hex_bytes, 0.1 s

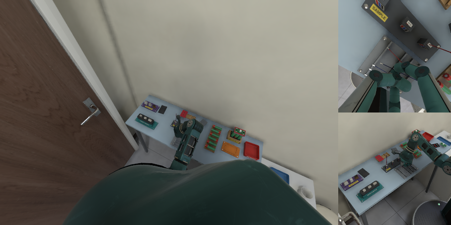R 89 773 346, 12 98 14, 94 -7 -32, 9, tips 0 22 118, 7 4 150, -8 4 151. Base. Head -35 55. Camera 824, 0 82 57, 100 0 0

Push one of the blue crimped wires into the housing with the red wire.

8118207EE77C882768FFF800800800800800800800800800800800800800800
